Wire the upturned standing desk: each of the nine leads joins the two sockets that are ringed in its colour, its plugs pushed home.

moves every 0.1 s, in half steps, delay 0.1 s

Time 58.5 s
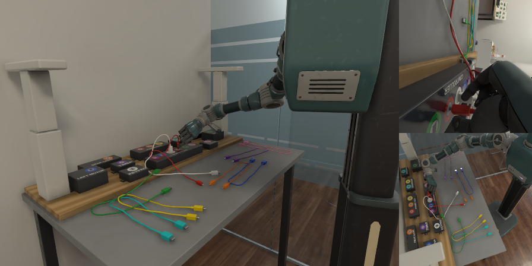C515 R474583525423563498498493400013t515527624i515567625m506543574r490540566l479540559e576527511

R498490499508486498500
R496488499510484500500
R497490501507488500500
hold
hold
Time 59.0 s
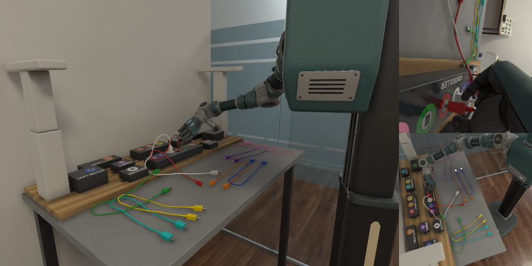C515 R474582526424564493509500400013t515527624i515567625m506543574r490540566l479540559e572526512

hold
Rt500505500i500495500
hold
Rt500505500i500494500
Rt500504500i500494500
Rt500504500i500494500
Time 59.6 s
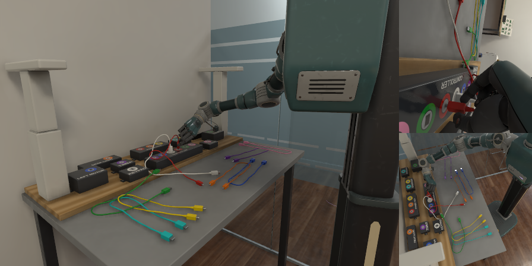C515 R474581526424564493509500400006t515532624i515562626m506543574r490540566l479540559e571526512

Rt500504500i501494500
Ri501496499
Rt501510497i502489496m500500498r500500499l500500499
Rt502516494i503483493m500500497r500500497l500500497
Rt502519492i503482492
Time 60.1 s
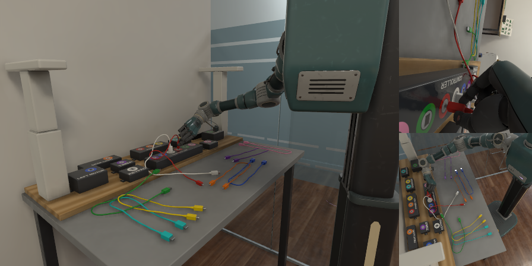C515 R474581526424564493508500400001t515535625i516558626m506543573r490540565l479540559e571526512

Rt502518493m500500497r500500497l501500498
Rm500500497r500500497l501501498
Rm500500497l501501498
Rm500500497r500500497l500500498
Rm500500497l500500498
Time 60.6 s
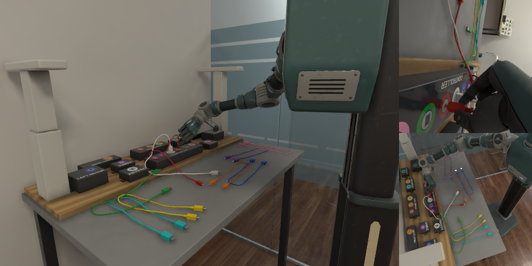C515 R474582526424564493509500400000t515535624i516557625m506544569r491540560l479540555e571526512

R501500498500502500500t503527488i505474487m500500497r499501497l500500498
R498508499502506501500t505534483i507467482m500500497l500501498
R498512499502514501500t505534482i507466481m500500497
R501516498501524498500t505534482i507465480m500501498r500501499l500501499
R503520499501532498500t506534483
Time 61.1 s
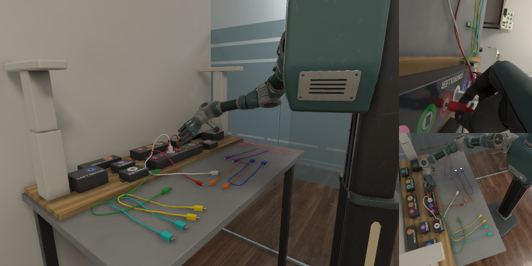C515 R473582526423563499502500400000t514537623i516558625m506544564r490541557l479541552e573527511

R503522499501538498500e547492503
R503522499501542498500t507533483m500500499r500501499
R501522498502542497500
R501522498502534497500
R499516502503518499500
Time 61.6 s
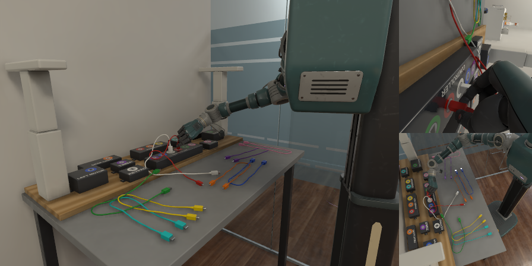C515 R473583525427564524469499405000t514537623i516558625m506545563r490542556l478542551e584523512

hold
hold
R502510501t504526488i505472486
R502506501t501509497i502490497
R501502498t500499500i500501500
R503496495
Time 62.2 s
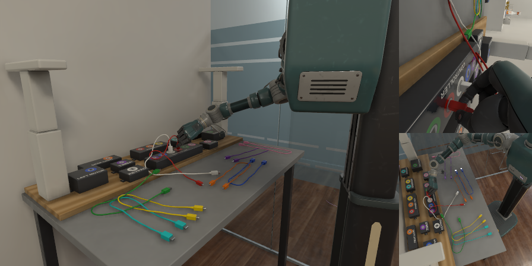C515 R473583525428564527465500406000t514537623i516559626m506545563r490542556l478542551e587522512

R507482493t500498500i499501500
R516464491t500498500
R528438488t500494500i499504499m500500502r500499501l500499501
R537424482498498499500t501492500i500507499r500497503l500500503e535416520
R538436477497496493500t501494501i500506500m500499507r500498506l501498505e525418517
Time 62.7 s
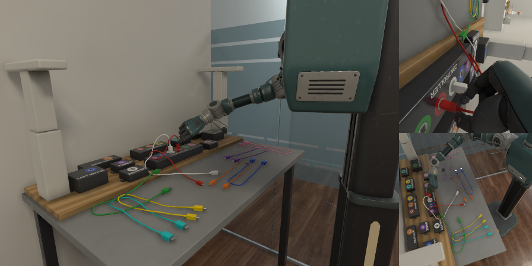C515 R476577524428564528464500407006t514533624i515562626m506545563r490542556l478542551e591515515

R533460474496492485500i500503500m500499504l500499503
R527486468493486475500m500498505r500500503
R527502465490482469500m500498504r500500502l500500502
R528512463490482466500r500500502
R530512465491482464500m500500502r500500502
